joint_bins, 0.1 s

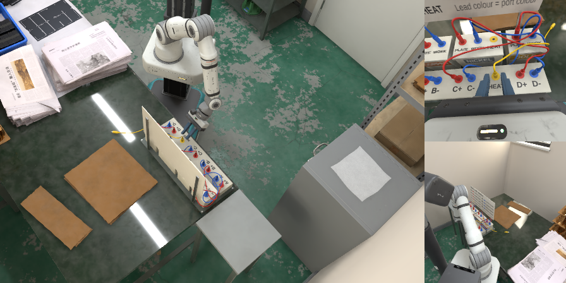R joints -46 39 121 -79 45 152, 499 232 94, 58 -40 -71, -57 -82 0, 25. Torso joints 480. Base. Camera 1522 448 1888, -50 -4 -87, -26 96 10

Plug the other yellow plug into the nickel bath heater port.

131 112 137 137 116 108 57 128 128 128 128
